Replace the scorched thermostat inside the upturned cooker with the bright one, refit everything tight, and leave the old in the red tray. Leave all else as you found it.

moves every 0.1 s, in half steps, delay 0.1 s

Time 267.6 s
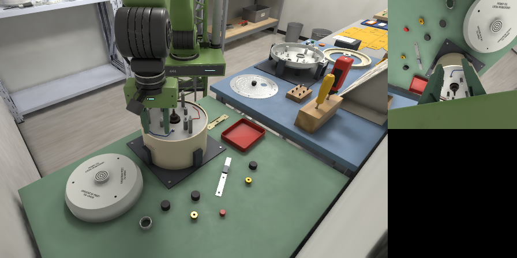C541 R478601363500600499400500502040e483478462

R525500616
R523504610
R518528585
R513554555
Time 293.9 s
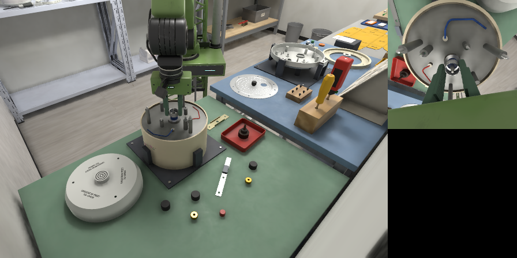C541 R485615395500600500400500502030e487468475

R500512500
R500510500
R500510500
R500508500
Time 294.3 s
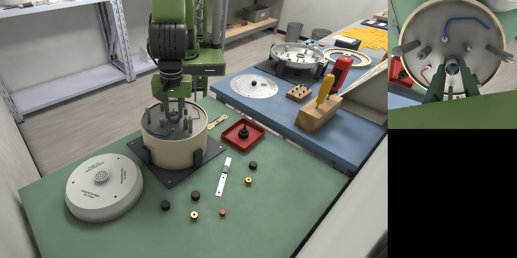C541 R485617395500600500400500502030e487469473

hold
hold
R500502500500500500510
hold
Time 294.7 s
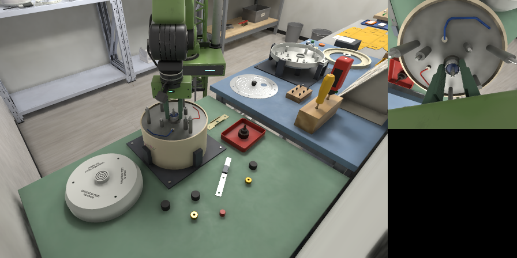C541 R485618395500600500400500502030e487469473

hold
hold
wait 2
R500478500
R502454500
